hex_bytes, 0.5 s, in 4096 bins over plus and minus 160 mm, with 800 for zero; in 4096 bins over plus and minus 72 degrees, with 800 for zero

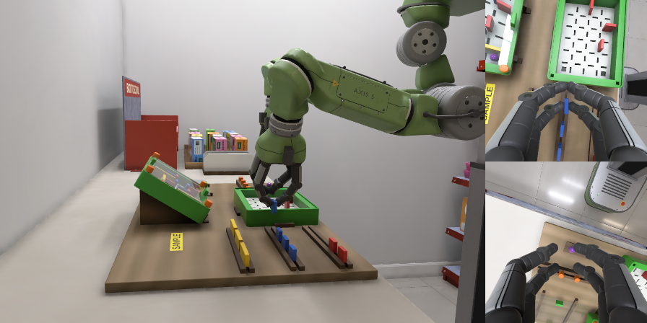R 99 162 1223, 0 100 0, 48 0 -88, 23, tips 18 -20 147, 18 19 146, -18 19 147, -18 -19 147. L 62 183 789, -10 91 40, 97 0 24, 0, tips 18 7 146, 18 -6 146, -18 -9 147, -18 11 147. Base. Camera 277, 0 15 99, 100 -2 0

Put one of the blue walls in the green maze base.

800800800800800800D07800800800800800800800800800800800800BC488499898D7FF4B3FFF8008008008007F37FF800800800800800800800800800
